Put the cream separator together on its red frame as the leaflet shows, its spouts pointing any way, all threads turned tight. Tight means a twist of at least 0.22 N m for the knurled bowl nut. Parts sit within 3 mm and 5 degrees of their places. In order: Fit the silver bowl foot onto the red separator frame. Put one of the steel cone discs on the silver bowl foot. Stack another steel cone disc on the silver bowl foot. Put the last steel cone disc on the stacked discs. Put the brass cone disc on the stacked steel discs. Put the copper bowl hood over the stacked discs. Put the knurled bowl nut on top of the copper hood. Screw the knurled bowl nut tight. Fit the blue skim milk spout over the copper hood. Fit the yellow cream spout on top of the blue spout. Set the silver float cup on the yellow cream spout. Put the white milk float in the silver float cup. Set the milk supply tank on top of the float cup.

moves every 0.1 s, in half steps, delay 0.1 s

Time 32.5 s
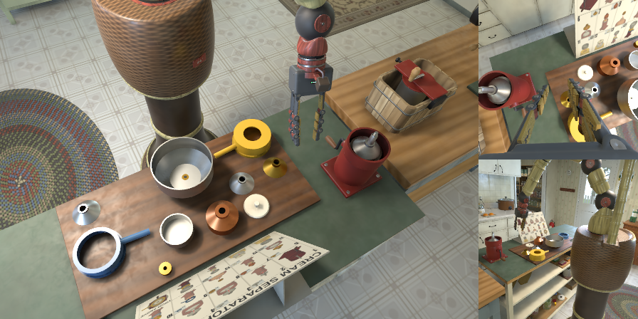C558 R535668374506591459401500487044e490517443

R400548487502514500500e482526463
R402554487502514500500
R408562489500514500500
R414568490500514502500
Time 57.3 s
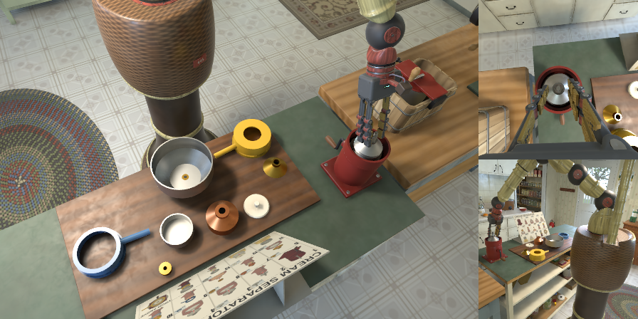C558 R593673383518591462409500458044e516535447

hold
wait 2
R496488499
R496470501
R496446501
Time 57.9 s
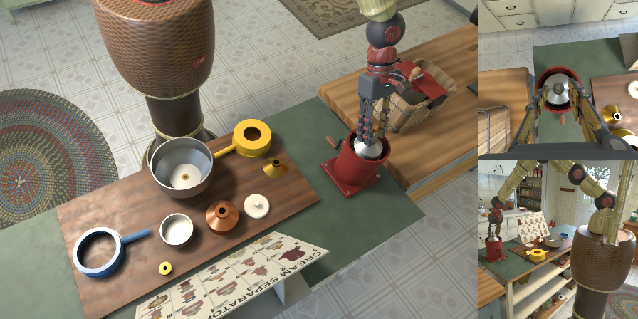C558 R593671383518591462409500458044e515533447

R492422500
R479418501500502500500
R459436501500504500500
R434470499502508500500
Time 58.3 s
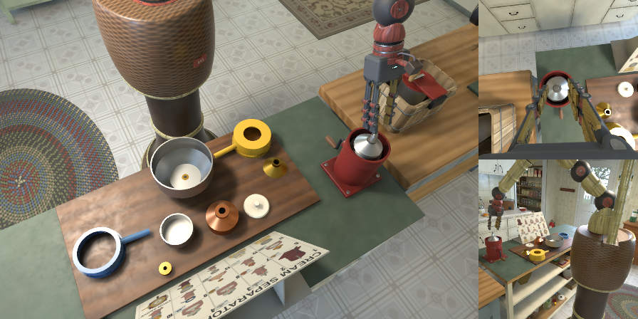C558 R588655384518591461409500459044e508522450

R416506499502510500500
R405532500500510502500
R405550502500510502500
R409556501500510500500
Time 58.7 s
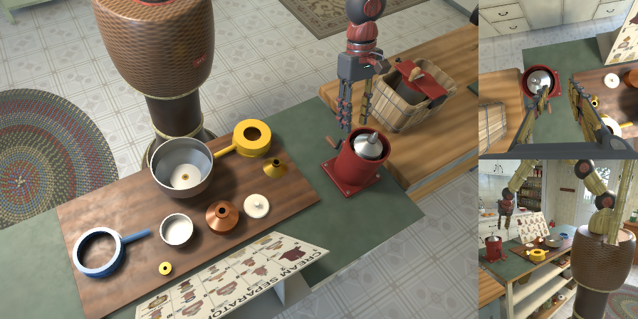C558 R570661383514591461406500466044e503519449

R411560502502512500500
R413562502502512500500
R415566503500510500500
R417566503500508502500
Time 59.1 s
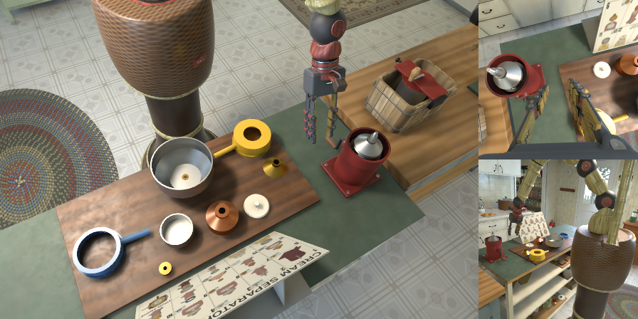C558 R551676384511591461404500473044e500523444

R417566503500510502500
R419568504500510500500
R425572503500508500500
R440568502500506500500
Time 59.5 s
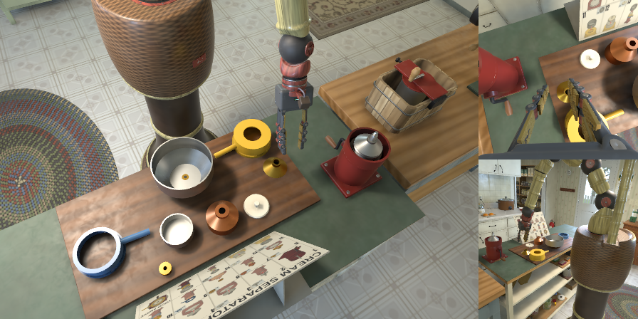C558 R535692384508591460402500480044e496533440

R462556503500504500500
R481538502
R493516503
R497502503
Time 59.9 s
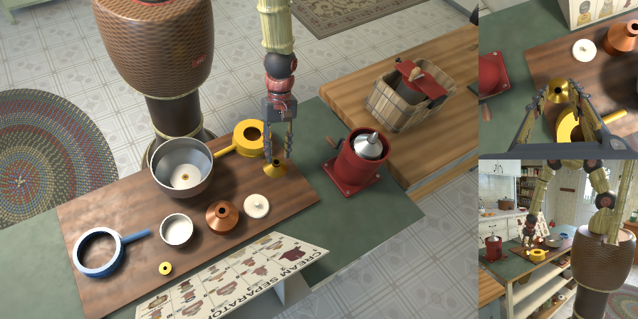C558 R530701384508591460402500481044e495541439

hold
hold
hold
R499516504
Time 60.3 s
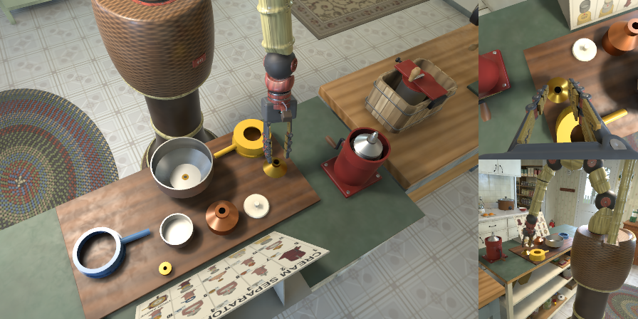C558 R530701384508591460402500481044e495541439

R499536506
R499542504
R500534502
R496518501
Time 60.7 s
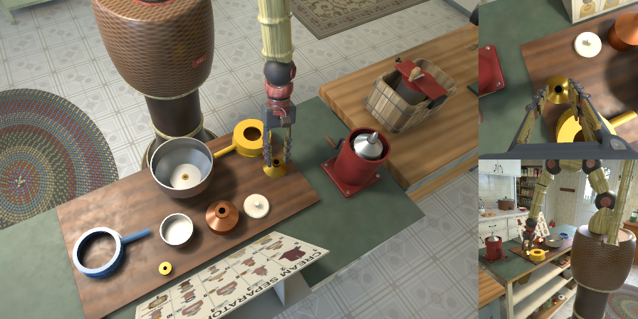C558 R531709385507591460402500482044e496549438

hold
hold
hold
hold
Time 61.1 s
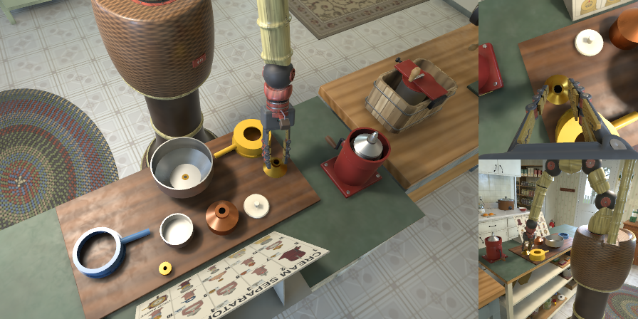C558 R530710385508591460402500481044e496550438

hold
R498498501500500500460
R498498501500500500460
R498496501500500500460
hold
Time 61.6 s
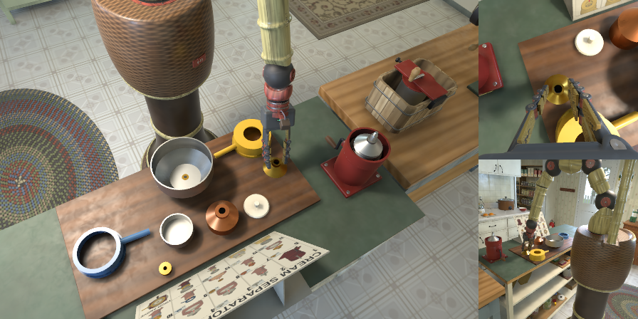C558 R531710385507591460402500481041e496550438

R496496501500500500462
hold
hold
R498498500
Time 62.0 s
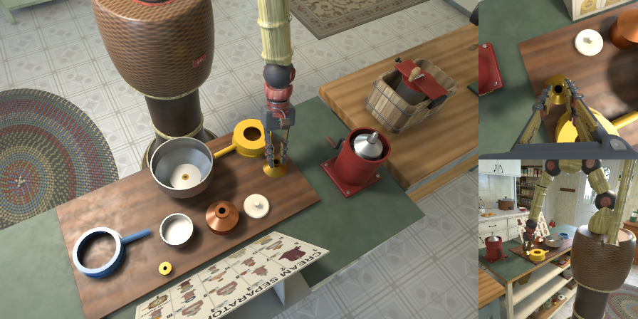C558 R530710385507591460402500481025e496550438

hold
hold
R498486501
R498466501
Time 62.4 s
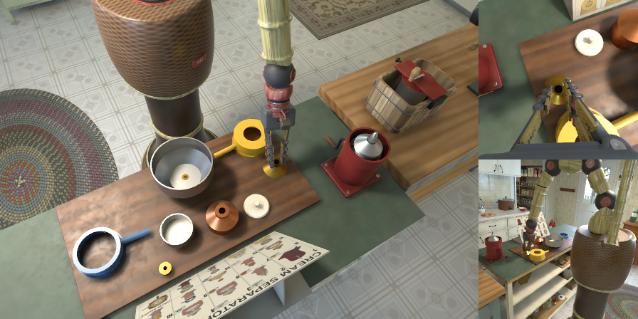C558 R531710385507591460402500481025e496549438

R506438499
R516412500500496500500
R529398499500492500500
R539398499500492500500
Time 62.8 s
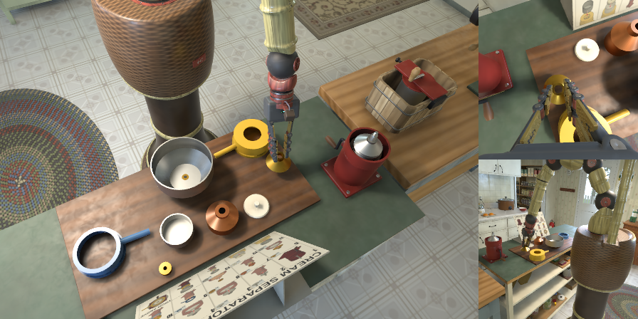C558 R535692385509591460402500478025e495534441

R548400497500490500500
R556404499500488500500
R562408498500486500500
R564412499500486500500
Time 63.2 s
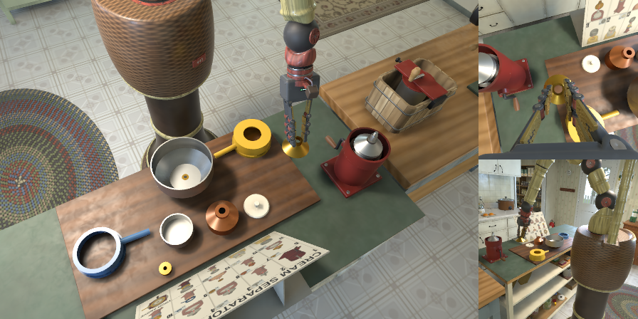C558 R545674384512591461404500471025e496519445

R572418498500486500500
R581428496500488500500
R593444497500490498500
R601460497500492498500
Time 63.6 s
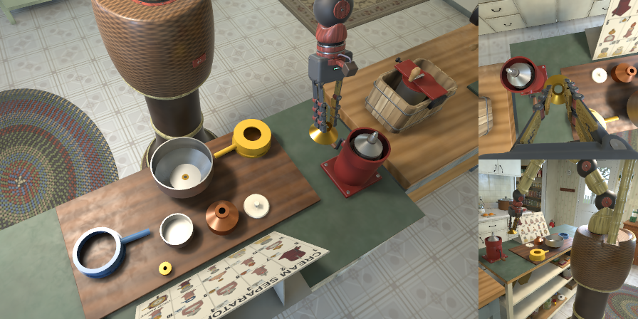C558 R565656384515591462408500462025e498514449

R603476497500494500500
R601488497500496498500
R587494498
R563498496499498498500
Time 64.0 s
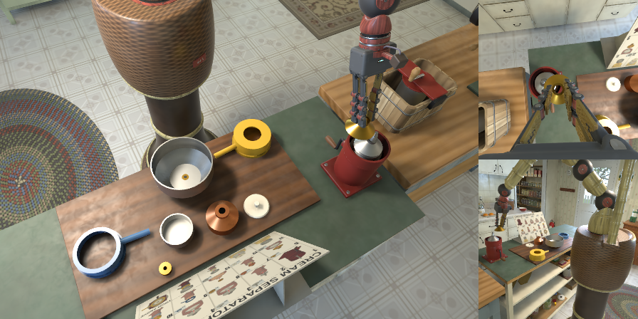C558 R585654383516592463409499459025e508522450

R535498498
hold
R496496501
hold
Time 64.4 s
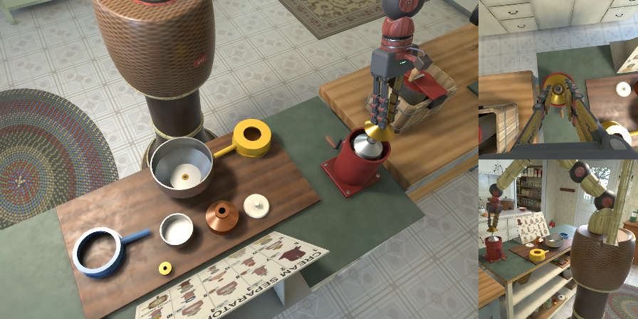C558 R593654383517591463409500458025e510524450

hold
hold
R499514498
R497528497
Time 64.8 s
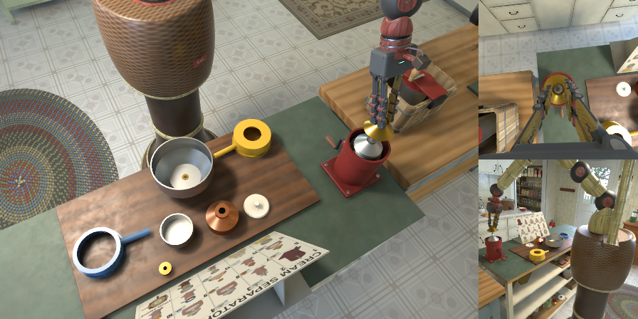C558 R593654383517591463409500458025e511525450

R496540499
R496540499
R496536501
R496526501
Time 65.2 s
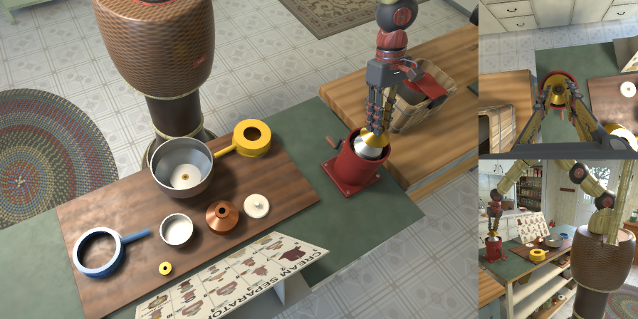C558 R593664383517591463409500459025e514530448

R495520503
R496518501
R496514499
R496512499
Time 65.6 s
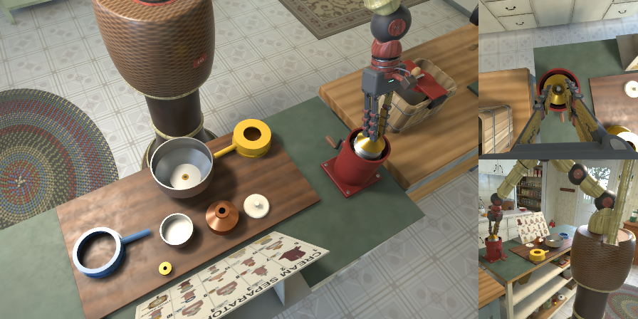C558 R593669383517591463409500458025e515533447

hold
R496500501
hold
hold
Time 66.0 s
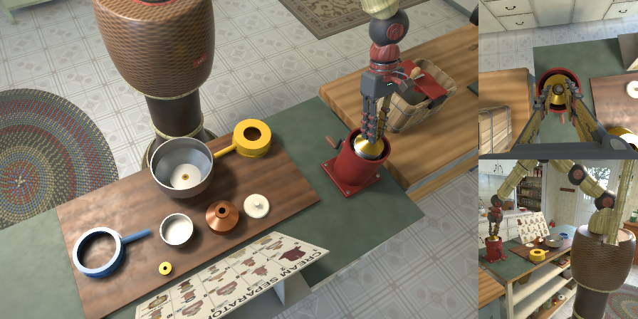C558 R593670383517591463409500458025e515534447

R496498501500500500533
hold
hold
hold
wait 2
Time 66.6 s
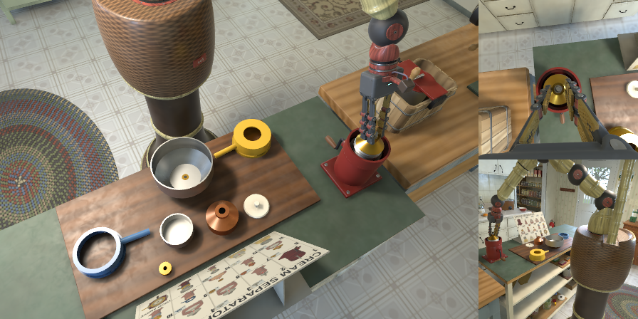C558 R593671383517591463409500458039e516534447

hold
hold
hold
hold
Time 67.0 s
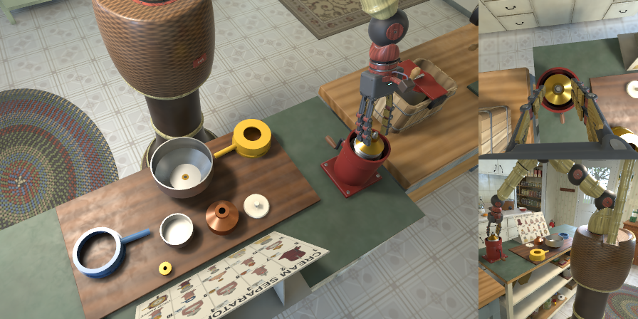C558 R593671383517591463409500458058e515534447

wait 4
R496484499
R496466499
R492444498
R481428495500502500500
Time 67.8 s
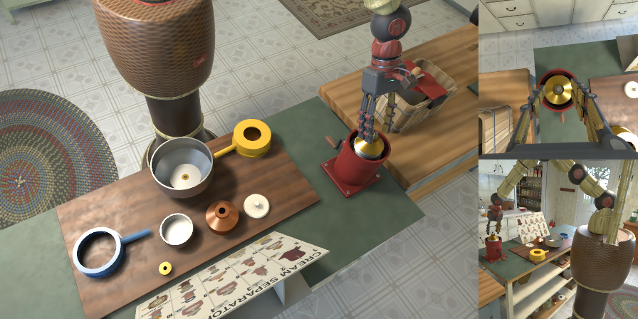C558 R592664383517591463409500458058e513530448

R460430485500506500500
R433450472500512500500
R412480463500516500500
R403502459500516500500
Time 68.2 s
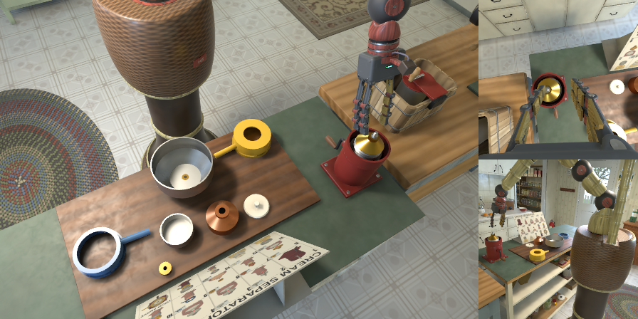C558 R580654377515591461406500466058e504520447

R402516461500516502500
R404522461500516502500
R404526461500516500500
R404530463500516500500
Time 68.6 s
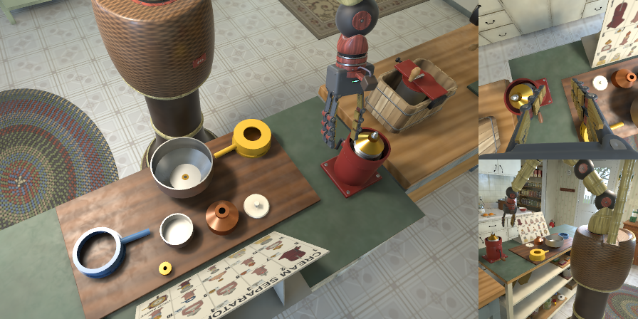C558 R556660367509591460402500478058e497519441

R404530463500518502500
R404532463498518501500
R404532463498516500500
R404532463500516500500
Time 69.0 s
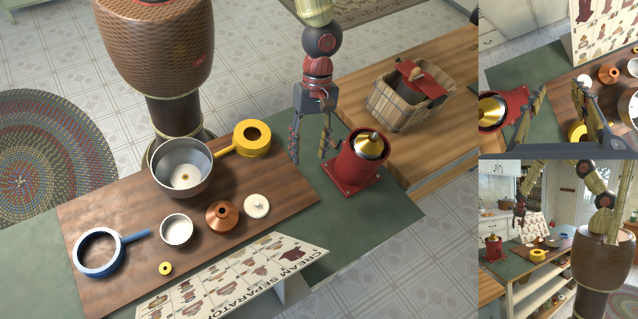C558 R536668359504591459400500491058e491520434

R404530463500516502500
R406532464498516501500
R408532464498516500500
R408532464498516500500
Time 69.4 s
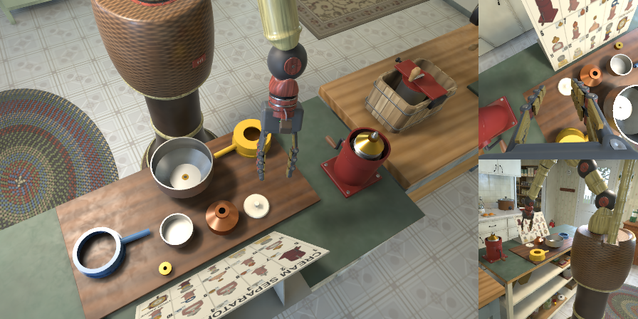C558 R518675351500591458400500501058e484524426

R406530464498516501500
R405530466500516502500
R411534467500516500500
R417542468498516500500
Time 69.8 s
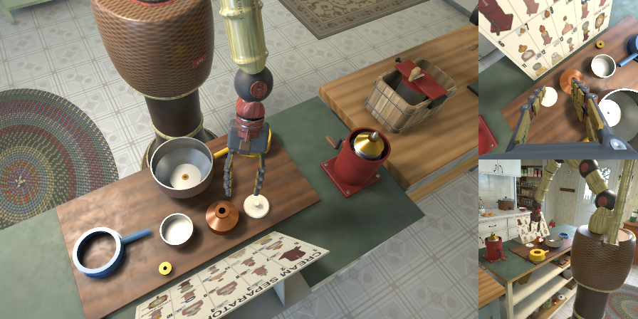C558 R498683343495591459401500513058e475529418

R435544479498512501500
R463540489498506501500
R486526499
R497510503
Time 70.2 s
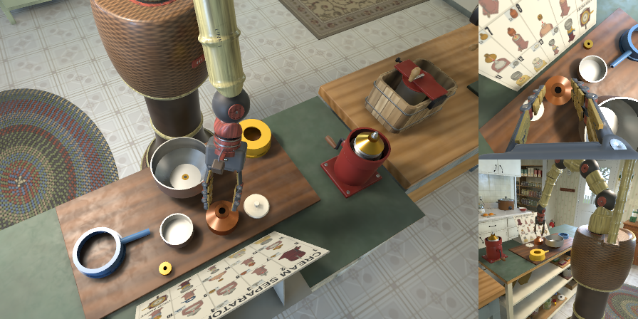C558 R488692339492591458402500519058e472537413

R499498504
hold
hold
hold
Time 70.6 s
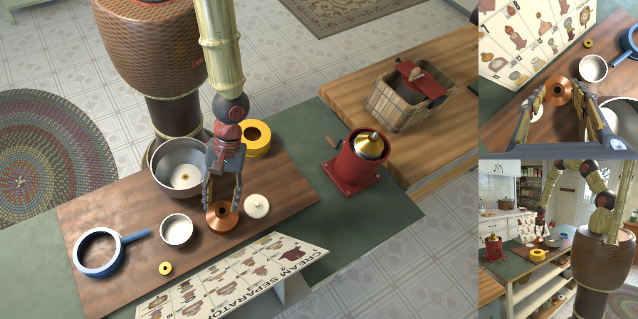C558 R488692339492590458402500519058e472537413

hold
R501496506
R500496508
hold
hold
